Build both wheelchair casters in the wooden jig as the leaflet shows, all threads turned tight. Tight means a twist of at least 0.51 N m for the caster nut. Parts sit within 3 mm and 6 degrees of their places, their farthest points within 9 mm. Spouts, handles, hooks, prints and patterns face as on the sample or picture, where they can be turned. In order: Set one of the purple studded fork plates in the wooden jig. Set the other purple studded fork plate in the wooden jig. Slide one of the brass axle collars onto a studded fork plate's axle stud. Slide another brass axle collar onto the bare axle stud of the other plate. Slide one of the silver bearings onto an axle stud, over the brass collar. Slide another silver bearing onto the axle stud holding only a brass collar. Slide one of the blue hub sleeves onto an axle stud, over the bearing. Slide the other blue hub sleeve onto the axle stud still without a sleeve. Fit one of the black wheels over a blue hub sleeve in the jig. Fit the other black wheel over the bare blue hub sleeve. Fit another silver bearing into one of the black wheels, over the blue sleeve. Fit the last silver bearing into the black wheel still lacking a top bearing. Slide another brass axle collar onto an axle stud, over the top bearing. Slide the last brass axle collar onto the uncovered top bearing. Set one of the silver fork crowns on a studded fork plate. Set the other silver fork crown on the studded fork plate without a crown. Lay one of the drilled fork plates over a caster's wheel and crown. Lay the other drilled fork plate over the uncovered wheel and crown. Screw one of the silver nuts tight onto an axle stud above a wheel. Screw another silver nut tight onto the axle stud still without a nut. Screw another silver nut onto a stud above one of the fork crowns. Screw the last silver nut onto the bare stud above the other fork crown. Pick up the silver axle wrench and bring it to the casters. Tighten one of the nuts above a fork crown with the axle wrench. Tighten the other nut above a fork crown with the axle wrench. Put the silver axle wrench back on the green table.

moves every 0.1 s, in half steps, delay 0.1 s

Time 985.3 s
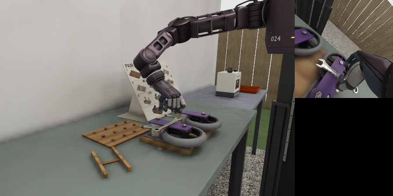C512 R524548412503600503582500442016t514519590i514557592m505537562r492534556l482533550e537475469

Rt500502500i500500499r499500500l500500499
Rt500501500i500501500r499500500l500500499
R502502498i500501500r500500501l500500501
R502508500l500500501
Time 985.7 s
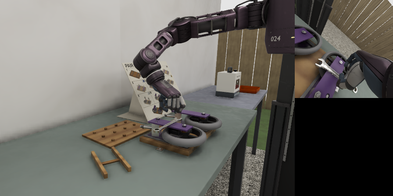C512 R524548412502600503581500442013t514522591i514557591m505537562r491534555l482533550e537475469

R502516502500498500500
R502526502
R502534500r500500499
R504538500
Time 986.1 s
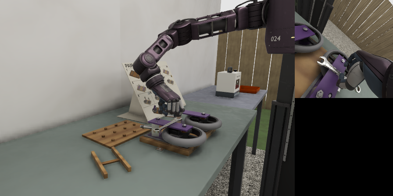C512 R524552412502600503582500443013t514522590i514557591m505537562r492534556l482533550e538477468

R504530498500500502500
R502520500
R502510500
hold
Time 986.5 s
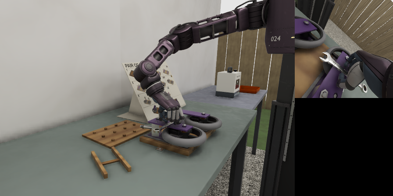C512 R524558412502600503582500443013t514522590i514557591m505537562r492534555l482533550e539482466

hold
R502500498
Ri500500501
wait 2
Rt500505500i500496500
R502500500i500495500
hold
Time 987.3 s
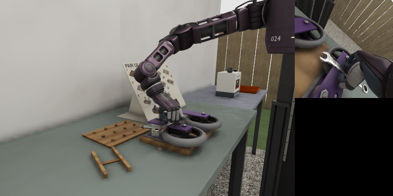C512 R524558412502600503582500443011t514522590i515556591m505537562r492534555l482533550e539482465

Ri500495500
Ri500496500
Ri500496500
Rt500498500i500499500
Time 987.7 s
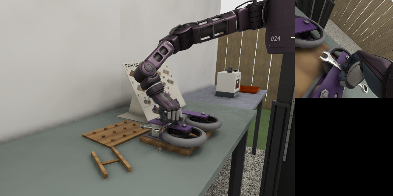C512 R524559412502600503582500443004t514527590i515550591m505537562r492534555l482533550e539482465

Rt500501499i500498499l500500499
Rt501503498i501497498m500500498r500500498l501500498
Rm500500497
Rt501504499i501496499r500500497l501500498
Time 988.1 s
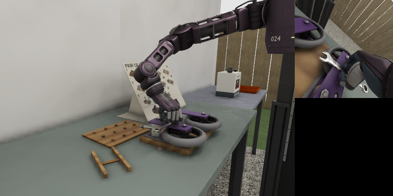C512 R524559412502600503582500443004t514526590i515549591m505537562r492534555l482533550e539482465

Rm500500497l500500498
Rt500505499i500495498r500500498l500500498
Rt500506498i500494497m500500497r500500498l500500498
Rt500507497i501493497r500500498
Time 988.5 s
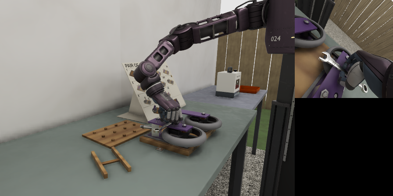C512 R524558412502600503582500443003t515527590i516548591m505537558r492534552l482533547e539482465

Rt501507497m500500497r500500498l501501498
hold
R502498500m500500498r500501498l500501498
R502496500
R502492500m500501498
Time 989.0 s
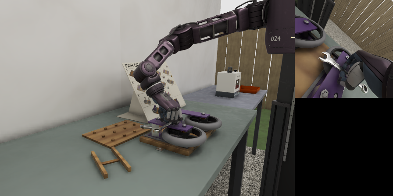C512 R524558412502600503582500443003t515526590i515548592m505537555r492534549l483534545e539482465

R502486498e496484500
R504480498r500501499l500501499
R504476498
R502478500
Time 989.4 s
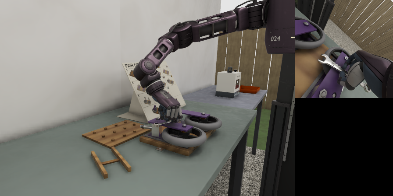C512 R524556412502600503582500443004t515526590i515548592m505538553r492534548l482534544e538479466

R502484500
Ri501493496r499501499
hold
hold
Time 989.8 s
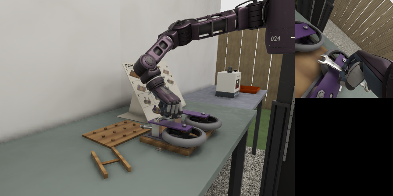C512 R524553412502600503582500443004t515526590i515548592m505538553r492535547l482535543e538478467

R502502500
R502504500
R504508498
R504512498
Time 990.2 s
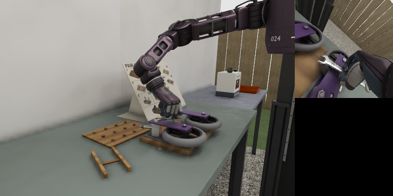C512 R524554412502600503582500443004t515526590i515548592m505538553r491536547l482535543e538478467

R502514498502500500500
R502514500
R504512500
R504510500
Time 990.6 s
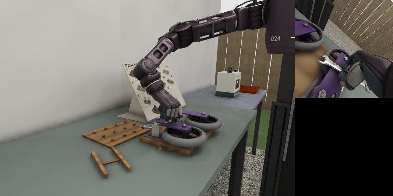C512 R524557412502600504582500443004t515526590i515548592m505538553r491536547l482535543e539480465

R502506498
R502504498
hold
hold
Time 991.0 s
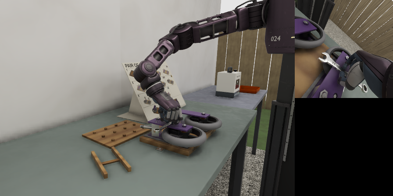C512 R524558412502600503582500443004t515526591i515548592m505538553r491536547l482535543e539481465

Rt500504498i501497498
Rt500501500i500500501
Rt500498500i500502500
Rt500495500i499505500
Rt500493501i499508500m500499502r500500501l500500501
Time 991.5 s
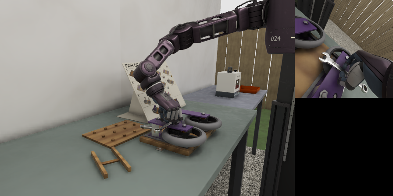C512 R524558412502600504582500443006t515525590i515550592m505538553r491536547l482535543e539481465

Rt500498500m500499506r501497503l500500503
Rm500498506r500498505l500499503
Ri500502500m500499506r500499503l501498505
Ri500502500m500500504r500500502l500499503
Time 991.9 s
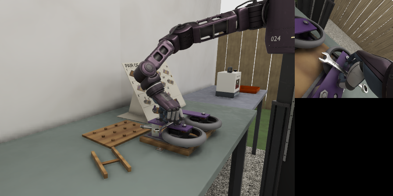C512 R524558412502600504582500443011t515522591i515556591m505536558r492534550l482534546e539481465

Rm500501503r500501503
R504498502l500500501
R504498504r500501503
R507498505i500499500m500500501r500500502
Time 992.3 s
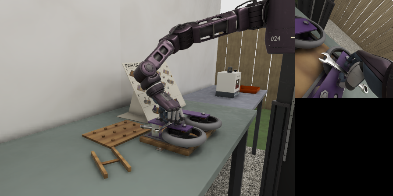C512 R524558412502600504582500443012t515523590i515557591m505537562r492534554l482534548e539481465

R507498505l500500501
hold
R504500502r500499501
hold
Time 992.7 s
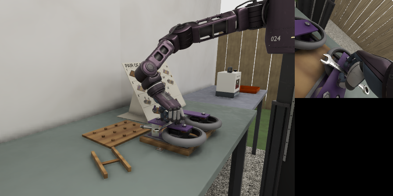C512 R525558413502600504582500443011t515522590i515556591m505537562r492534556l482533549e539481467

R502500500l501499501
hold
hold
Rt500505500i500495500
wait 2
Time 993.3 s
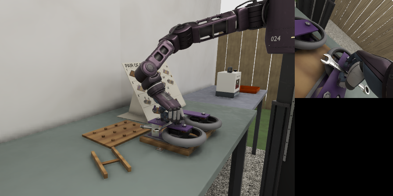C512 R525558413502600504582500443008t515524590i515554591m505537562r492533556l482533550e539481467

Ri501495500
Ri501495500
Rt500501500
Rt500499499i500499499r500500499
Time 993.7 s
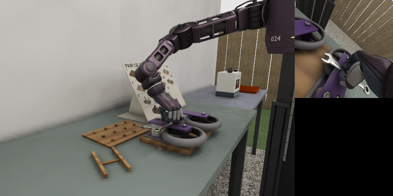C512 R525558413502600504582500443003t515527591i516549592m505537562r492533556l482533550e539481467

Rt500503498i500498498m500500498r500500498l500500498
Rm500500497r500500497
Rt500505499i500496499
Rt501505498m500500497r500500497l501500498
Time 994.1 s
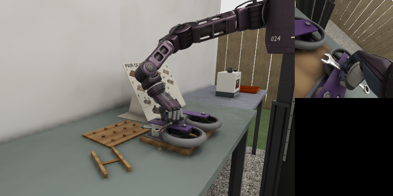C512 R525558414502600504582500443003t515527590i515549591m505537560r492533554l482533549e539481467

Ri501495498m500500497
Rt501507497i501493497r500500498l501500498
Rm500500497r500500498l500500498
Rr500500498
hold
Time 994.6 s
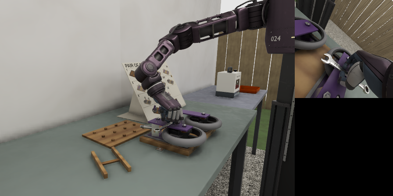C512 R525558413502600504582500443003t515527590i515549592m506537556r492533551l483533546e539481467

R502498500m500500498r500501498l500501498
R502494500
R502488498
R504480498m500501498r500501499l500501499
R504478498
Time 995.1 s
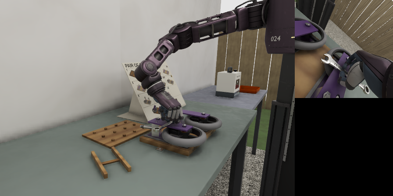C512 R525557414502600504582500443003t515527590i515549592m506537554r492534549l482534544e539480467

R502478500
R502482500
Rr499501499l500501499
hold
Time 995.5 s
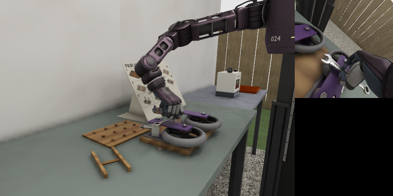C512 R525553414502600504582500443004t515527590i515549592m506538552r492535548l482534543e538478469

hold
R506496503500506500500
R509492511500512500500
R512486523500520500500e500478546
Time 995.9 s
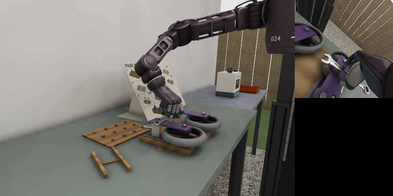C512 R525553414502600504581500441004t515527590i515549592m506538552r491536547l482535542e538478470

R517482531500528500500e501472560
R521482536500534500500
R522484538500536500500
R522488540498536500500
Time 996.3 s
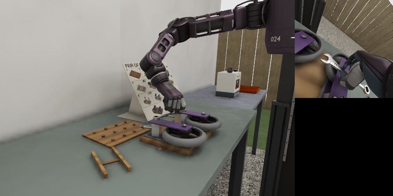C512 R528550420503600503569501428004t515527590i515549592m506538552r491536547l482535542e539473481

R522494540500536500500
R522496540500538500500
R522498540500536500500
R522498538500536500500e525480556
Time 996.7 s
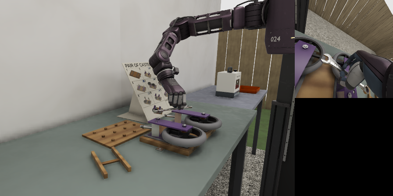C512 R532549428503600502547500412004t515527590i515549592m506538552r491536547l482535542e543469496

R522500538500536500500
R522500540500536500500
R522500540500536500500e535492555
R522502538500538500500e539500555
